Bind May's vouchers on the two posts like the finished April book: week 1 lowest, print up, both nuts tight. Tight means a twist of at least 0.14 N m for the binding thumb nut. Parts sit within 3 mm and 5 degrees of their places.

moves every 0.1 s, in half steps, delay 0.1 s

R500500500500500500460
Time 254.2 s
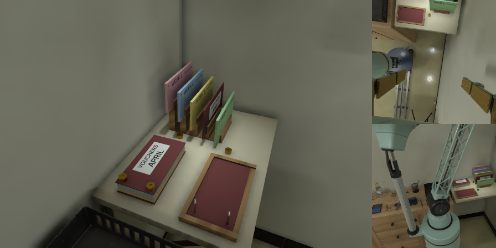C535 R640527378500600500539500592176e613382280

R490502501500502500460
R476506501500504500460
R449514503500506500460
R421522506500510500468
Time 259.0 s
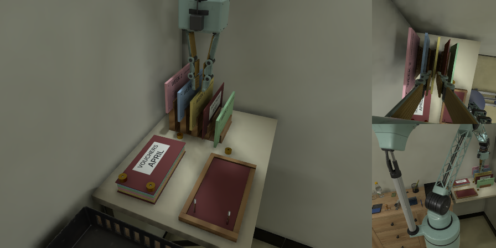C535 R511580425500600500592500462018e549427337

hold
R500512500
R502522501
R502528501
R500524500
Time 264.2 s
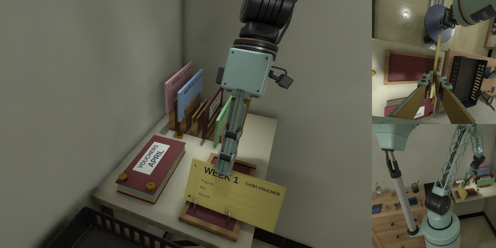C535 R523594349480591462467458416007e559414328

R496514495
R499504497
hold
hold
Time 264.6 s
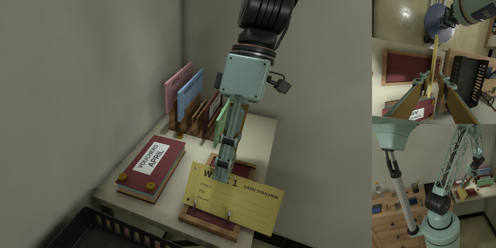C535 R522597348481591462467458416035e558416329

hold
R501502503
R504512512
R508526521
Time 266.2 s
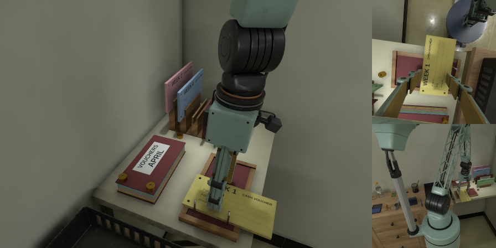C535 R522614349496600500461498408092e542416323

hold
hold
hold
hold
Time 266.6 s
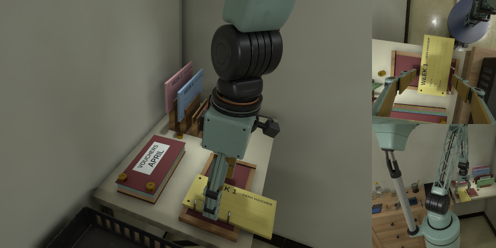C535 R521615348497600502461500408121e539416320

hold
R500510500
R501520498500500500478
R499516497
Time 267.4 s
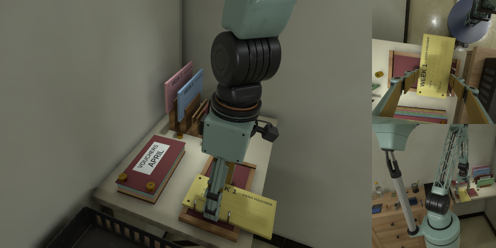C535 R521617347497600502461500408104e538418322

hold
R500502500500500500493
R500502500500500500504
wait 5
R500486500
R500468500499498502500
R500442500500492500500
R500432500500482500500
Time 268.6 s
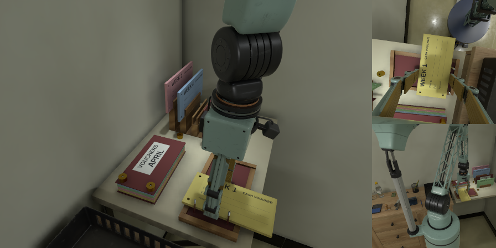C535 R521614347496600502462500408104e540415320

R500450500499460497500
R502482504499438497500
R499500506499428497500
R500502504499426497500
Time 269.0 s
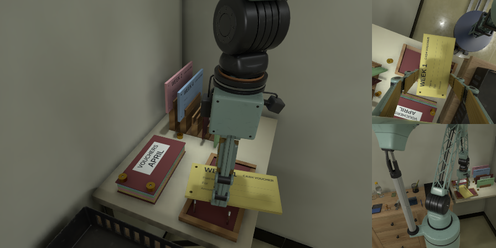C535 R521604348497600501490500401104e544408313

R501500503501428498500
R501500503501430498500
R501498503501428498500
R500500504501428498500
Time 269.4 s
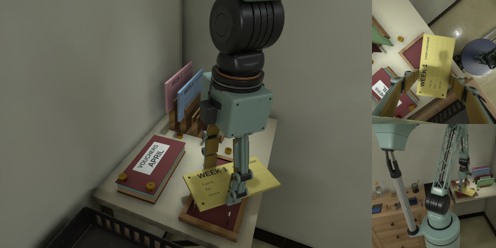C535 R521604348498600500543500410104e544409314

R501500503501428498500
R501500503501432498500
R501500503501446498500
R501500503501462498500
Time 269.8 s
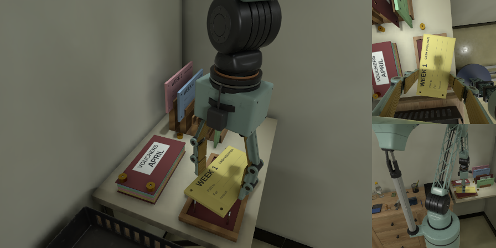C535 R521605349499600500583500445104e543409314

R501504503501478498500
R499508502
hold
hold
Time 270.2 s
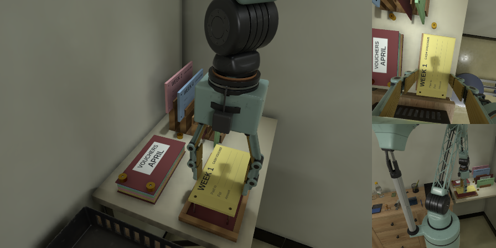C535 R521606349500600500592500461104e542410315

R501498498502500501500
hold
hold
R501502503
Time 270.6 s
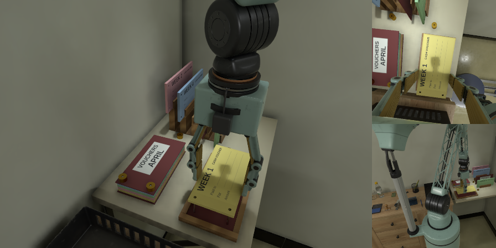C535 R521606349500600501592500461104e542410315

R501506503
R500508500
R500508500
R500506500
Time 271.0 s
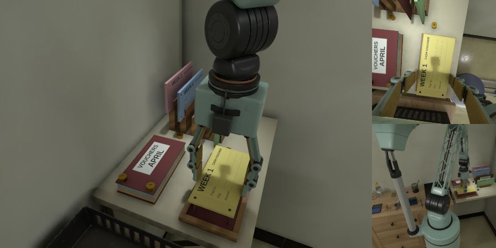C535 R522607350500600500592500461104e542411316

hold
hold
hold
R500510500
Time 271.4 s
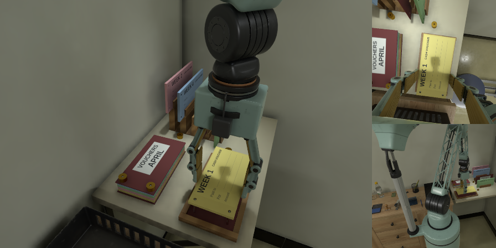C535 R522608350500600500592500461104e542412316

R500522500
R499532502
R500534500
R500534500
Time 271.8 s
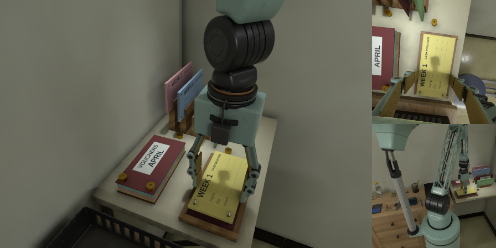C535 R521613350500600500592500461104e540415319

R500528500499500502512
R501514498
hold
hold
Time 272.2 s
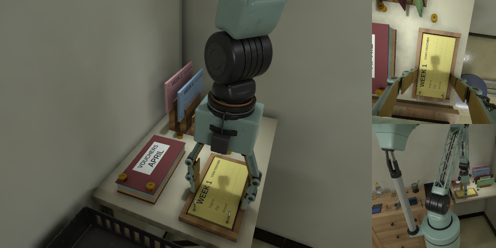C535 R522618350500600499592500461117e538419323

hold
hold
hold
R499482502
R495462509500500500460
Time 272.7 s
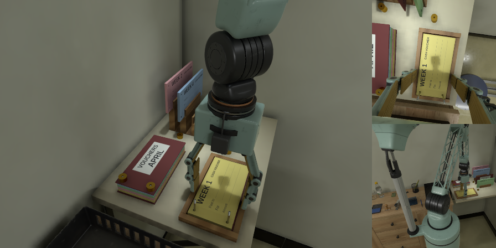C535 R522618350500600500592500461117e538419323

R485442528500500500460
R472432553500500500460
R464426570500498500460
R462428577500498500460
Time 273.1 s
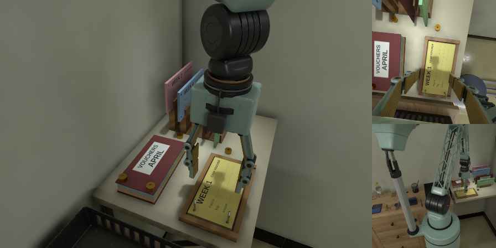C535 R519609354499600500592501461104e542412317

R460430581500500500460
R458430580500500500460
R458430580501500498464
R460430581
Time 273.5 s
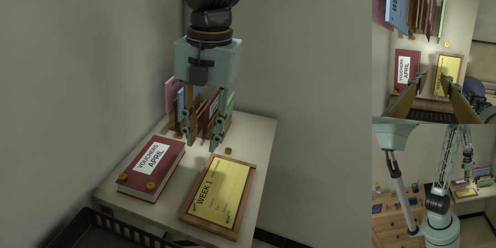C535 R510591372500600499592500462039e544409315

R458430580502500501500
R460430581
R460432584
R461436586
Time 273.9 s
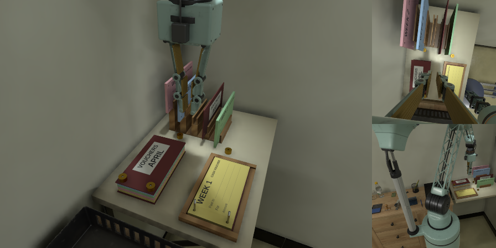C535 R501575389500600499592499462018e544410316

R466448594
R472464603
R481480611
R486494614
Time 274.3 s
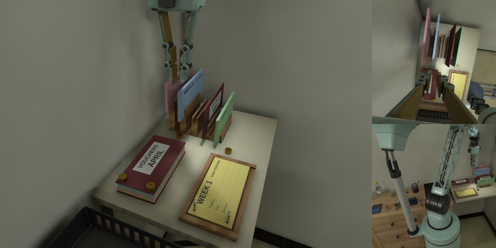C535 R494563408501600499592499462018e542416322

R492512608
R496524594
R499534558
R500538523
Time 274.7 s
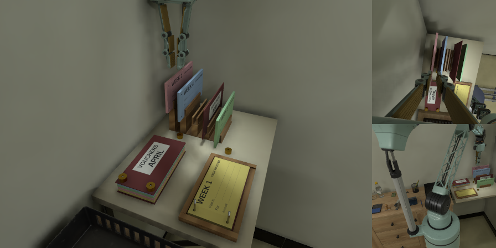C535 R492564430501600498592499462018e540430336

R500524504
hold
R500502500
hold
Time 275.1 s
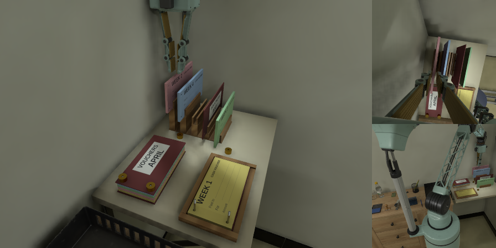C535 R492569433500600499592499462018e540434339

hold
R500500500
R500506500
R500516500
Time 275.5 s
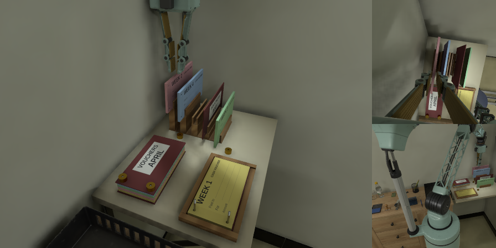C535 R492569433500600500592500462018e540433339

R499524502
R499526502
R500520500
R501510498
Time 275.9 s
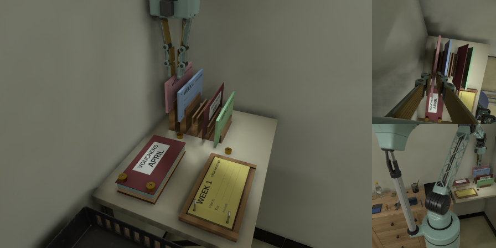C535 R492574434500600500592500462018e539435340

hold
hold
R499498502500500500483
hold
R500500500
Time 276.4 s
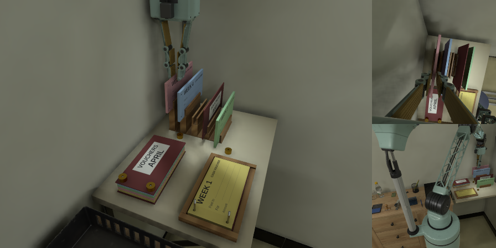C535 R492575434500600500592500462018e539435340

hold
hold
hold
hold
hold
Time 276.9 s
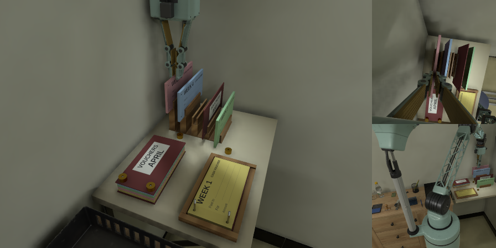C535 R492575434500600500592500462007e539435340

R496486491
R490472478
R477472446
R464486414
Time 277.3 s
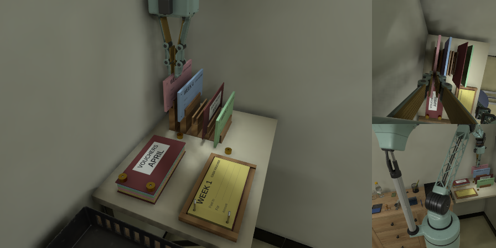C535 R491571430499600500592500462007e539433338

R456496396
R456494393
R455498394
R456498393
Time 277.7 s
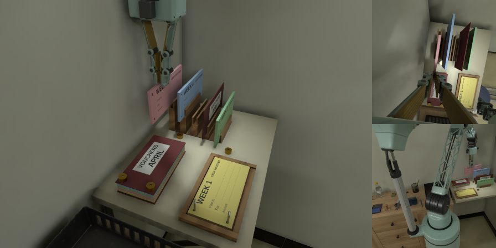C535 R481570408500600502592501462007e535422325

R456498393
R460498393496504500500
R483504398493518496500
R513510402492536490500
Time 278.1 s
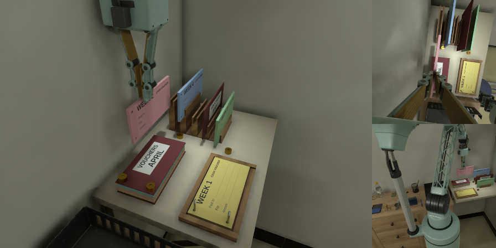C535 R473570385501600501591500459007e530414312

R552518419487558487500
R583522438482576484500
R600526449476584485500
R603526451475584487500
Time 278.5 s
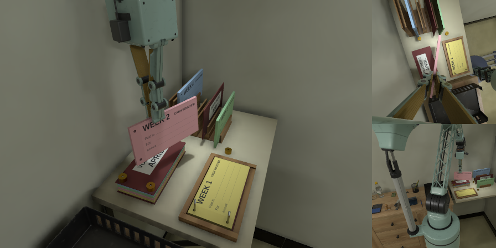C535 R485574369508599491563488423007e531410307

R601526450476584490500
R602526448475586491500
R602526448473586495500
R596528451472582499500
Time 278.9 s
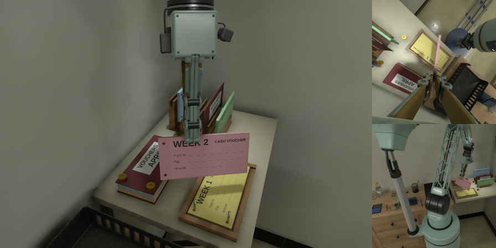C535 R506580357501596471506471404007e542410314

R577536458478566501500
R555546468486546501500
R528548482491524499500
R509542494
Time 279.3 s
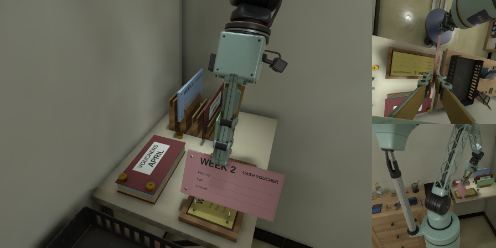C535 R521589349483591462466458416007e557411323

R501524498
hold
hold
hold
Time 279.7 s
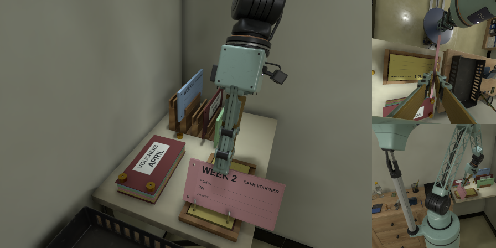C535 R521593349484591461465458416007e557414327

R498510499
R498518496500500500537
R498516496
hold
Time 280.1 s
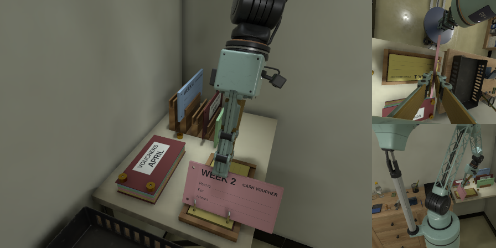C535 R521596348484591461466458416007e556415328

hold
hold
hold
R501500503
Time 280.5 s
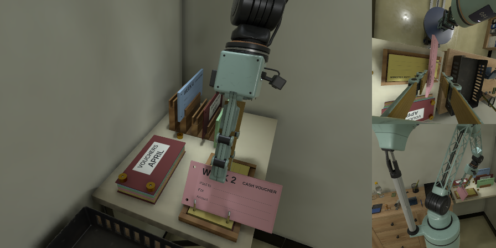C535 R521596348484591461465458416044e556415328

R504512512
R510526522
R513544532
R515558533
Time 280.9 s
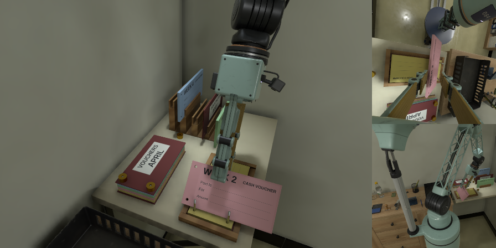C535 R522599351484591461466458416044e556418331

R512562526
R507554516503500499500
R504536512515500495500
R501518506528500489540
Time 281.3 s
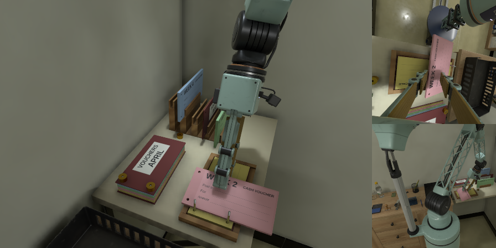C535 R524611356484591461465458416044e556428341

R493502484538500484540
R488496467546500479540
R483496459542500481540
R481500462532500487540
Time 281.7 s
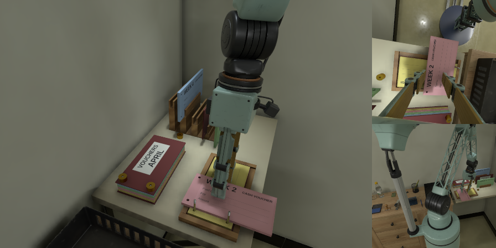C535 R523613352495599487462486409064e548420330

R485504472521500492540
R492502483510500495535
hold
hold
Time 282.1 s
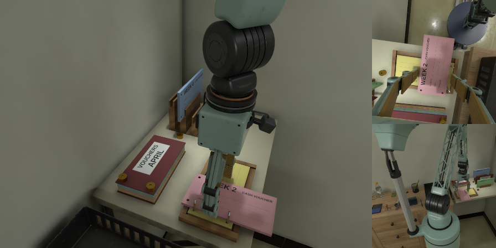C535 R521613348500600501461501408120e538415319

R500500500
hold
hold
hold
R500512500
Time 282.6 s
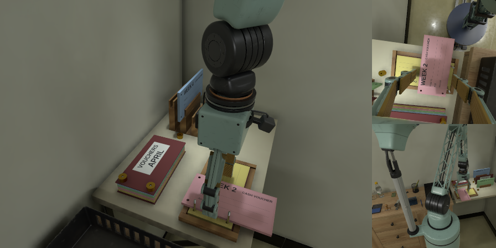C535 R521613348500600500461500408121e538416319

R498524499500500500478
R498520499
hold
hold
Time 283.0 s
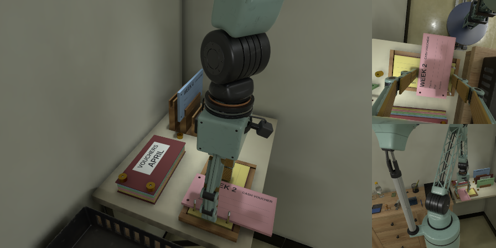C535 R520617348500600500461500408119e537418321

hold
R500502500
hold
R500502500502500501493
R500502500502500501504
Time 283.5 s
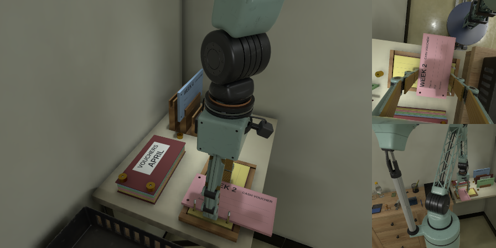C535 R521616347500600500461500408104e537418321

hold
R500502500500500500500
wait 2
R500486500
R500468500500498500500
